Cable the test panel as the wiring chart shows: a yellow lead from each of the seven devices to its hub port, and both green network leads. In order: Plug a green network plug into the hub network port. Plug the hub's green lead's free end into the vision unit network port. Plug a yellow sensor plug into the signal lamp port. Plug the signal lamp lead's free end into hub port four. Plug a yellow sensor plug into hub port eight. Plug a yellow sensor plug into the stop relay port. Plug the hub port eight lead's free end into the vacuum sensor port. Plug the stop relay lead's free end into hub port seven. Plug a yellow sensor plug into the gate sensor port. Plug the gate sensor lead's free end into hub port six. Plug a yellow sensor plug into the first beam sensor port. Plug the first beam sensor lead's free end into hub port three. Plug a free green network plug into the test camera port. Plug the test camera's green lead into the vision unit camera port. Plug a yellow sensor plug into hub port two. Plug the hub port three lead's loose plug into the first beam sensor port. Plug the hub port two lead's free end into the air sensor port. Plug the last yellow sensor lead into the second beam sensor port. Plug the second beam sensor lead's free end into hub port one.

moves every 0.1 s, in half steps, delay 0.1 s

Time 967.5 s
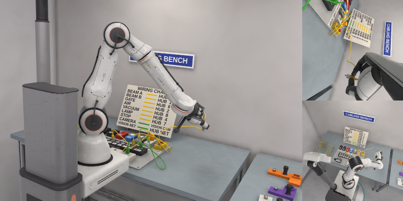C513 R575616613581551528467500594000t528551654i526580657m509564588r486561579l469560571e462507551

B490564501
B490566501
B489569501
Rt500510495r500500501 B489569501
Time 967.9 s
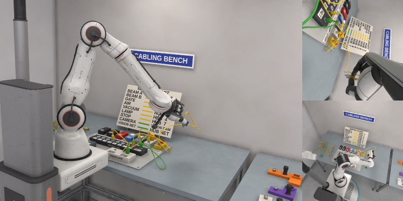C513 R549616623581551529467500594000t528551654i526580657m509564588r486561579l469560571e437507561

B489570501
B490569501
B490567501
B490564501
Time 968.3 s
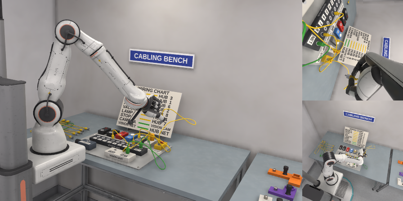C513 R520616635581551529467500594000t527551654i526580657m509564588r486561580l469560572e409507572

B491559500
B492554500
B492549501
B493542501
